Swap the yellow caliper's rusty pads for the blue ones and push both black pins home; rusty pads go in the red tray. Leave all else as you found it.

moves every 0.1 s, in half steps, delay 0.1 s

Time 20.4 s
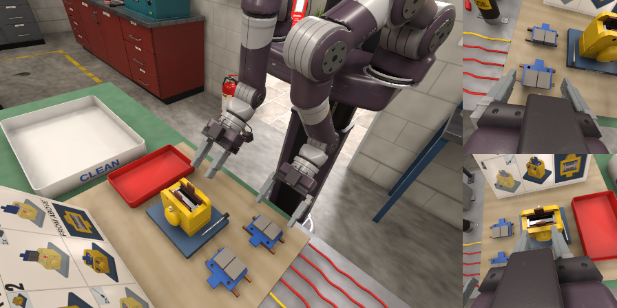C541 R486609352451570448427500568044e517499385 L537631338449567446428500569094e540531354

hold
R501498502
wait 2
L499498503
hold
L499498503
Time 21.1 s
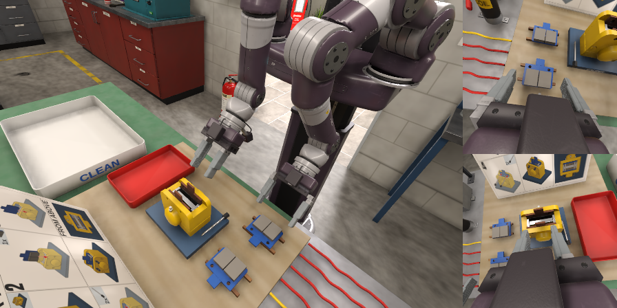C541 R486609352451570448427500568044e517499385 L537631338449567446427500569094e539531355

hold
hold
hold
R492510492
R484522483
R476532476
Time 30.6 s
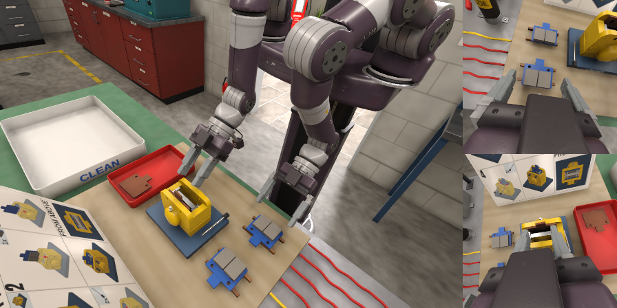C541 R479609345451570448427500569044e513500385 L537631338449567446427500569094e539531355

hold
hold
hold
R499500503
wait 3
R493508494
R485520485
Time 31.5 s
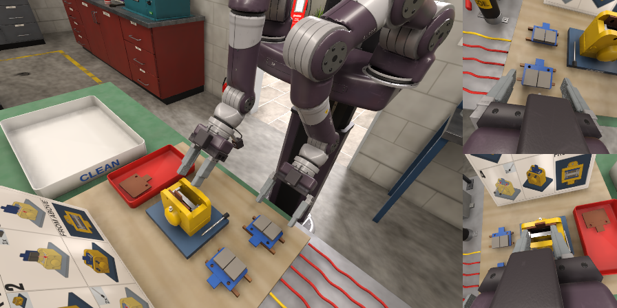C541 R479610345451570448427500569044e512500385 L537631338449567446427500569094e539531355

R477532477
R475536474
R480526480
R489512490
R497504499
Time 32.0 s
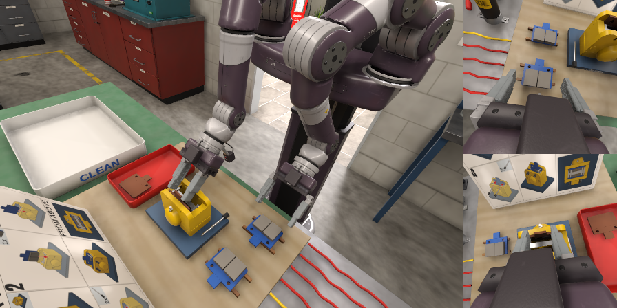C541 R473617339451570448427500569044e509509383 L537631338449567446427500569094e539531355

hold
hold
R500498500500500500460
R500498500500500500460
R501498502500500500474
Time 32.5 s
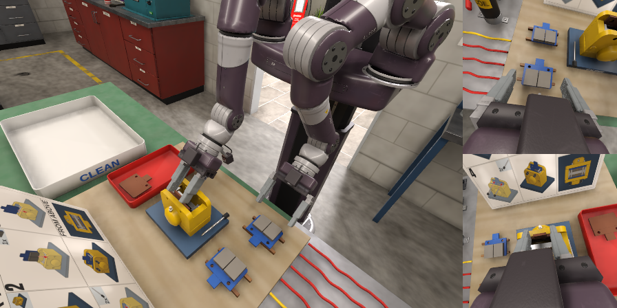C541 R473618339451570448427500569026e508510383 L537631338449567446427500569094e539531355

hold
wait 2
R501486502
R501472502
R501442502
R502416504497502499500
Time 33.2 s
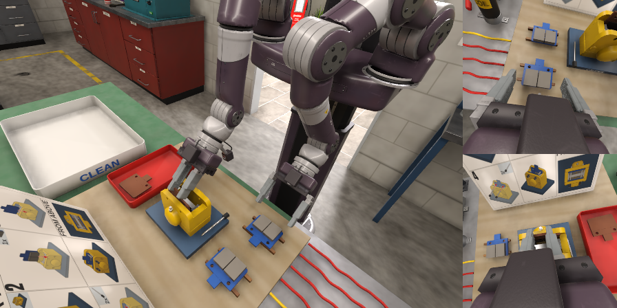C541 R473614339451570448427500569026e508507384 L537631338449567446427500569094e539531355

R500410511493510494500
R495422522486522484500
R486446541475544468500
R479470557463564455500
R475488568458572449500
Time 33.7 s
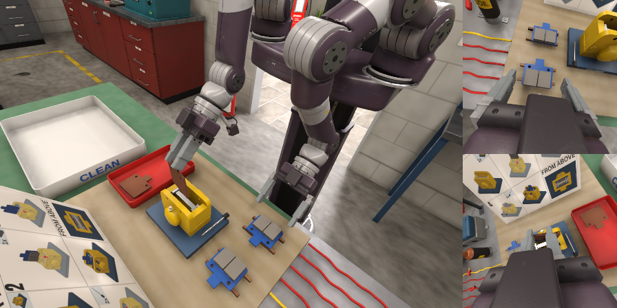C541 R471596345451571449448523582026e509488392 L537631338449567446428500569094e539531355

R474498575457574447500
R473512582458576449500
R471524587458578449500
R470528590458578449500
R471530587458578449500
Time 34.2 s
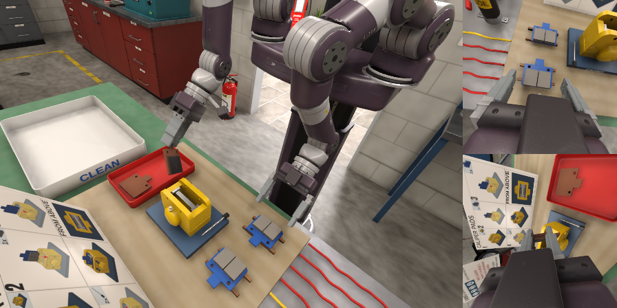C541 R464599367452574453529564571026e500486401 L537631338449567446428500569094e539531355

R475540577458580451500
R479552566459580452500
R483560556460580454500
R487566550460582454500
R488570547458582455500
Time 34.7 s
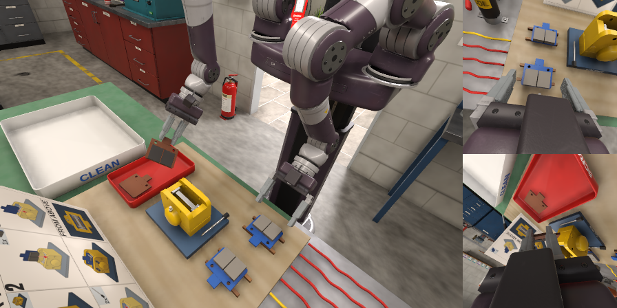C541 R457615387453578459588547490026e484500409 L537631338449567446428500569094e539531355

R488568547459578457500
R491552539467564464500
R494536527477546473500
R499518513487524486500
hold
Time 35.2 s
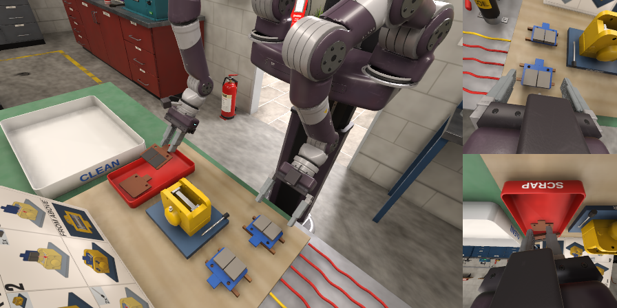C541 R454628395456581461578512438026e476512414 L536631338449567446427500569094e539531355

hold
hold
hold
hold
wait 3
R504510500 L497512493
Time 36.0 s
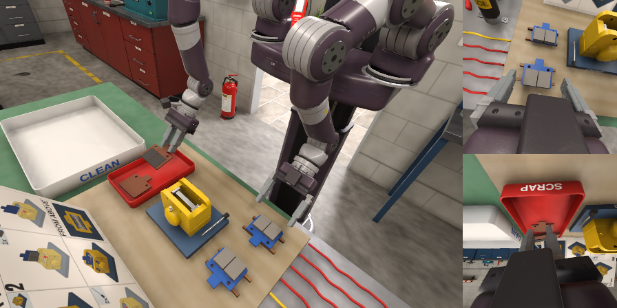C541 R455628395456581461577512438026e476512414 L536631338449567446427500569094e539531355

R505524502e489532490 L490528487
R506542504498502501500e485550487 L487540480e503514497
R506552504 L482546475499500503500
R508546503 L485542481
R507532501 L490530487
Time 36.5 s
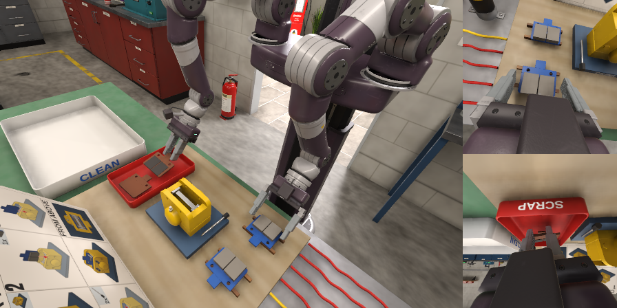C541 R456640396456581461577512437026e474524412 L532641333448566446427500569094e542539352

R505520502 L493520490
R503510501 L498514495
R503504501 L499506498
hold
hold
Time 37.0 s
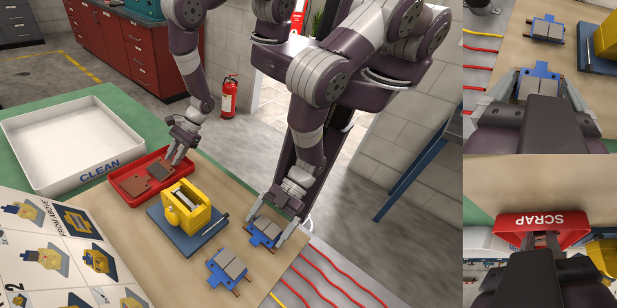C541 R456644396456581461577512437026e474528411 L531645331448566446427500569094e542541351

L503498501500500500460
L503498501500500500460
R501496502 L501498502500500500490
L501498502500500500490
L502498499500500500490
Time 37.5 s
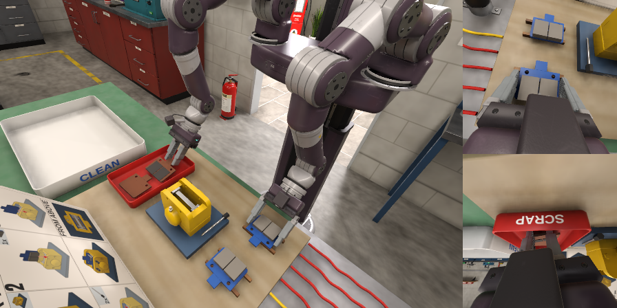C541 R456644396456581461577512437026e473528412 L531645331448566446427500569084e542541351

L502498499
hold
hold
R502498499500500500518
hold
hold
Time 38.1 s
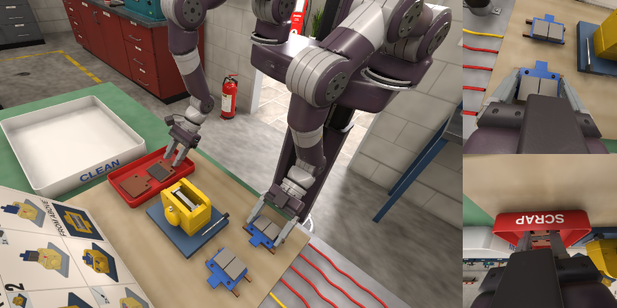C541 R456644396456581461577512437044e474528412 L531645331448566446427500569084e542541351

hold
L503494501
L503488501
R503492503 L503470503e492476497
R507480506 L504444505
R510460509499498503500 L501426508496504502500
